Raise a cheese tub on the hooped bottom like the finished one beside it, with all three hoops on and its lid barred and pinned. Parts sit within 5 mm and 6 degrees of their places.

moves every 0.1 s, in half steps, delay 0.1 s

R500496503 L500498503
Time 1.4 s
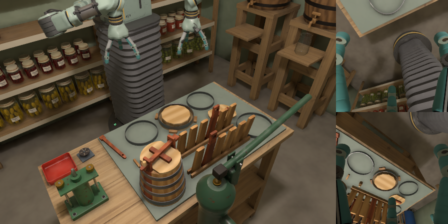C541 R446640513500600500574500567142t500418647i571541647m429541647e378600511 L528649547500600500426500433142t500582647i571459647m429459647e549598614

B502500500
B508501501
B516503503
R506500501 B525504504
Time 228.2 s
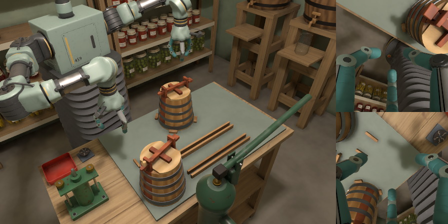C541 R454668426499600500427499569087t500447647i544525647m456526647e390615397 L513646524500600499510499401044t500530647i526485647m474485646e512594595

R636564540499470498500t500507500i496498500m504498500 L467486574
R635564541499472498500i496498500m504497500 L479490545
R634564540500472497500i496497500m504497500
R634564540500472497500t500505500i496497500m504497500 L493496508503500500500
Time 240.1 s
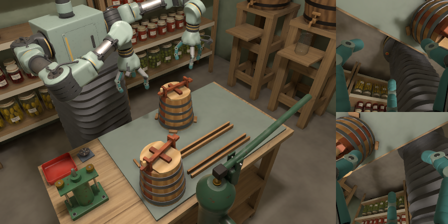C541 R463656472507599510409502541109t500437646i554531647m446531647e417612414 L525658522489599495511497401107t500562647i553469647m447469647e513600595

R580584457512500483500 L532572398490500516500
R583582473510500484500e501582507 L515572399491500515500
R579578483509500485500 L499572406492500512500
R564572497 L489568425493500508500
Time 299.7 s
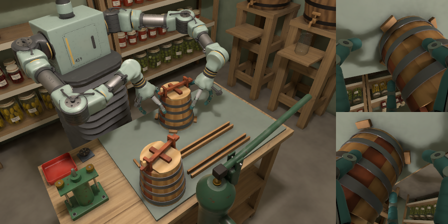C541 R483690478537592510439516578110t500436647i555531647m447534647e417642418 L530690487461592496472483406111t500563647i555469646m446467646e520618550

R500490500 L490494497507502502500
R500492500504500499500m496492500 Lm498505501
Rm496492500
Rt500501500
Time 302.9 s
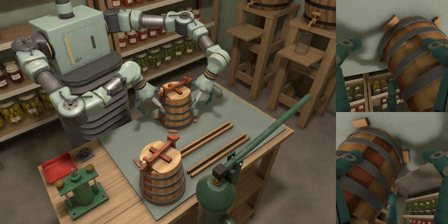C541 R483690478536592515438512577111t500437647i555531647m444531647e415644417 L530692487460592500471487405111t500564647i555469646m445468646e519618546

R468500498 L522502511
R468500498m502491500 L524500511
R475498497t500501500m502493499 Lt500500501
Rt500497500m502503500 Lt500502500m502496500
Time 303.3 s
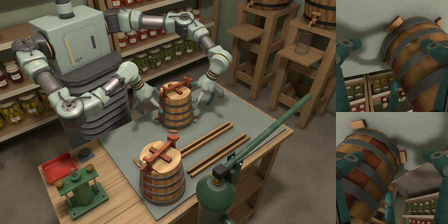C541 R480691477536592515438512578106t500441647i555531647m444523647e413644416 L533692488459591500471487405108t500560647i555469646m443474647e519619545

Rt500496500m501508500 Lm502494500
Rm500510500 Lt500502499
hold
R497498500
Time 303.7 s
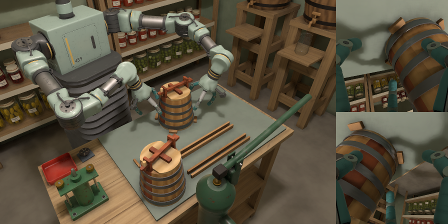C541 R479691477536592515438512578109t500438647i555531647m446529647e412644415 L534692488459591500471487405109t500563647i555469646m446469647e519619545

R497504500 L496502501
R496512498497500500500 L497508500499500498500
R494524499494500499500 L498520501496500498500
R492534499493500501500 L500530500493500495500
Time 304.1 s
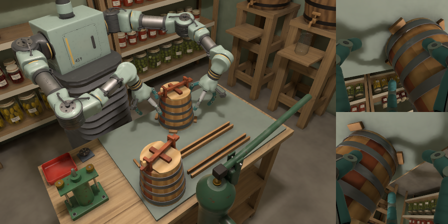C541 R479691477536592515438512578109t500438647i555531647m445531646e412644415 L534693488459591500471487405110t500563646i555469646m446469647e519619545

R492542499492500499500 L501536502492500496500
R490544497492500499500 L503538500491500495500
R492538499 L503532500
R493526498494500499500 L500524500495500497500
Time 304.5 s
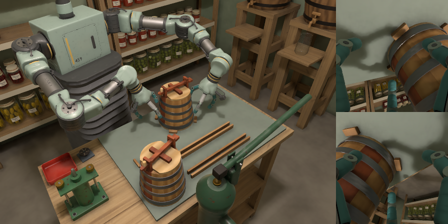C541 R478698477536593510438516577109t500438647i555531647m445531646e412648417 L535699488461592496471484406110t500563646i555469646m446469647e519623546

R494514499
L497504500
hold
hold
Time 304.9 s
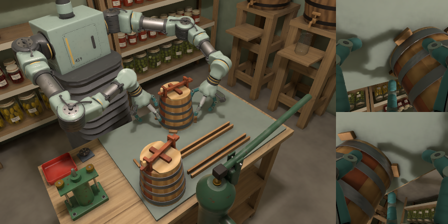C541 R477701477536593509438517577109t500438647i555531647m445531646e412648417 L535701488462592495471483406110t500563646i555469646m446469647e519625547

hold
R501498502 L493498501
R506498501 L489498499
R512498503 L483498498
R517498505 L479496499
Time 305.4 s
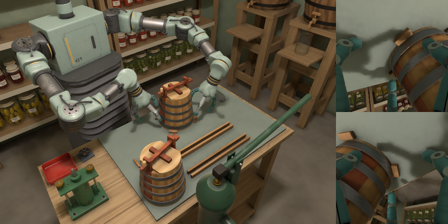C541 R478701477536593508438517577109t500438647i555531647m445531646e413649417 L535702488462592495471483406110t500563646i555469646m446469647e519625547

R517498505 L479496499500500497500
R517498505 L479496499
R514498502 L480496498
R512498503 L483496498
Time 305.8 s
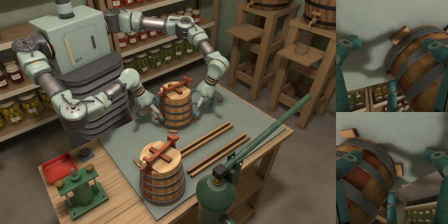C541 R481701477536593509438517577109t500438647i555531647m445531646e414649419 L532702487463593495471483406110t500563646i555469646m446469647e520624548

L485496497
R507496502t500499500 L486496498
R507492502500498497500 L486494498
R505490503m498497500 L487492500t500501501
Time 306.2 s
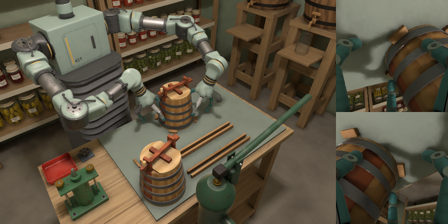C541 R482702477536593508439517577109t500438647i555531647m447534646e415648419 L532701487464593495471483406109t500562646i555469646m447467647e520624549

R505488503t500498500 L487490500m498502500
R505486503m497495501 L487490500
R502486503502498499500 L489490499501502502500m497503499
R502486503m497494501 L489490499502502503500t500502500
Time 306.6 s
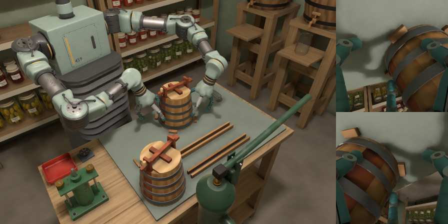C541 R482701477536593509439516577110t500438647i555531647m447534646e415648419 L531701487464593494472483406109t500562647i555469646m447467647e520624550

R503486500504498499500t500498500m496494500 L489492499505504503500
R503488500506498498500m496493500 L490494497505504503500m497504500
R503488500506498498500m496493499
R503490500504498499500 L490496497504502502500t500501499
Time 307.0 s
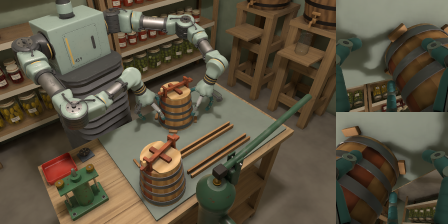C541 R482700477535593510439515578110t500437647i555531647m447534647e414648419 L532700487463593496472485405110t500563647i555469646m446467646e520623548

Rm496493499 Lm497504500
hold
Rm496493500 Lm498505500
hold
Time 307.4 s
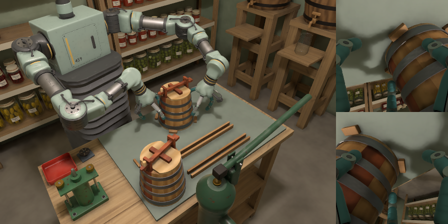C541 R482699477535593512438513577111t500436647i555531647m446533646e414648418 L532700487463593498472486405111t500563646i555469646m445467646e520623547

Rm496493500 Lt500501500m498505501
Rt500501500m496492500
R503496500 L489496499
Lm498506500
R503498500
R503500500500500497500 L489498499501502502500
R503502500 L488500497
R502504499502500496500m496491500 Lt500500501
R502504499t500502501 L488502497502502499500
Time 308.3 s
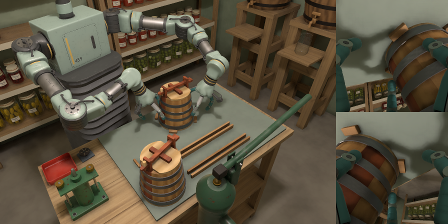C541 R482699477535593512438513577111t500436646i555531647m445532646e414648418 L532700487463593498471487405111t500564646i555469646m446468647e519623547

Rm497491500 Lm497506500
R503500500 Lt500499500
R503498500502500499500t500502500
Rm498491500 L489500499
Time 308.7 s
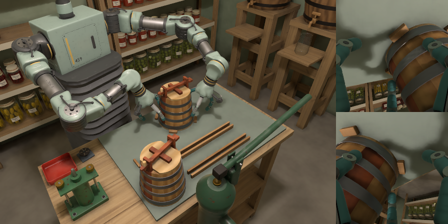C541 R482700477536592513438513577111t500436647i555531647m445532646e413650418 L532701487464593499471488405111t500564647i555469646m446468647e519623546

hold
R497496500 L494500499t500498500
R482496499 L509498505
R468496498t500503500m498491500 L522498511
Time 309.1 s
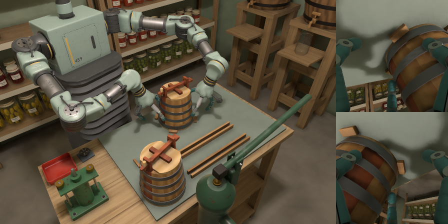C541 R481700477536592513438513578111t500436647i555531647m445532647e413650418 L532701487464593499471488405111t500564647i555469646m445468647e519623546

R466498499m499492500 L524496511m498506500
Rt500501500m500494500 L516496508500500500500m501501500
Rt500499500m502504500 Lt500501500m502496500
Rt500498500m503508500 Lm503495500
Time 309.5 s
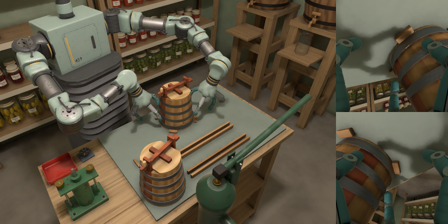C541 R478700477537592514438513577108t500439647i555531647m442523646e410650416 L535701488463593499470487405110t500562647i555469646m442474647e519624545

Lm502496500
R497496500
Rm500502500
R499492498499500498500m500501500 L496492501
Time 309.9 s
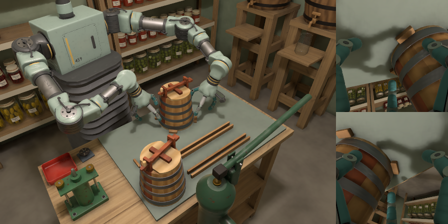C541 R477700477536592514438513578110t500437647i555531647m445531647e410650416 L535701488463593499471488405110t500563647i555469646m445469647e519624545

R499486498 L494486499497500500500
R502476499496500498500 L494474499496500501500
R503468500493500498500 L492464499493500501500
R506462501490500497500 L490458497491500502500
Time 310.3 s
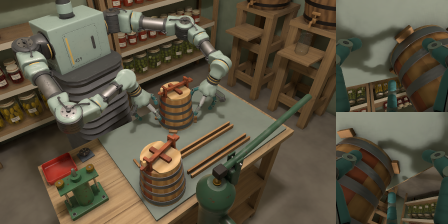C541 R478699477537592513438514577110t500437647i555531647m446531647e411648416 L535699488463593498471486405110t500563647i555469646m446469647e519622546

R506462501490500497500 L490458497491500502500
R503466500 L490464497491500502500
R503474500496500498500 L493472498
R500482500 L494482499
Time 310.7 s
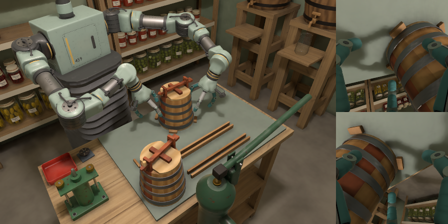C541 R479694477538592509438518577110t500437647i555531647m446531647e414644416 L534694488462592494471482406110t500563647i555469646m446469647e520620549

hold
hold
hold
hold
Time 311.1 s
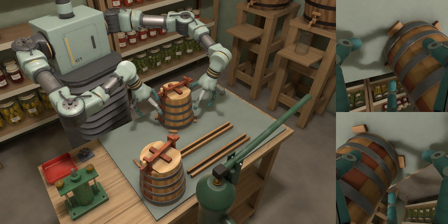C541 R479692477538592508439519577110t500437647i555531647m446531647e414643416 L534692488462592493471481406110t500563647i555469646m446469647e520619550

R501498502 L492496499
R504498502 L487496500
R511498501 L480496498
R515498503497500500500 L478496497500498500500
R518496504 L476496496
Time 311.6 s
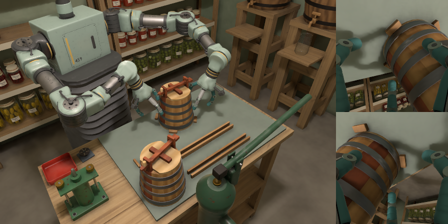C541 R480692477538592508439519577110t500437647i555531647m446531647e415643417 L533692487462592493471481406110t500563647i555469646m446469647e520619550

R517496505 L478496497
R514496504 L480496498
R510496503 L483496498
R508496501 L485496497
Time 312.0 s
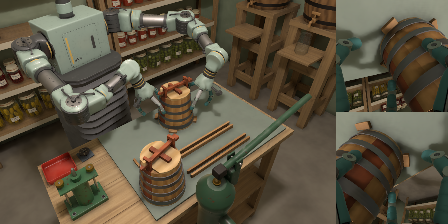C541 R483692478538592507439520576110t500437647i555531647m446532647e417642419 L530692487462592493472481406110t500563647i555469646m446468647e520619552

R507494502 L486494498
R504492502 L486492498
R504490502m498497500 L487490500m498502500
R504486502502498499500m497496500 L489488499m498503500
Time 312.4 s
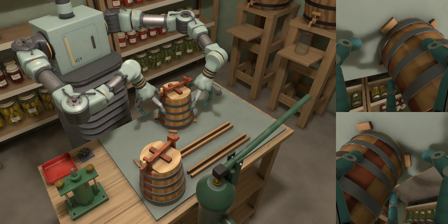C541 R484692477538592507439519577110t500438647i555531647m447534646e417642419 L530692487462592493472481406110t500563647i555469646m447466647e520619552

R501486502m497495500 L489488499501504502500m497503500
R501484502504498499500t500499500 L489488499504504502500m497504500
R501486502506498498500m496494500 L490492497505502503500
R500488500507498499500m496494500 L492494499507502502500m497505500
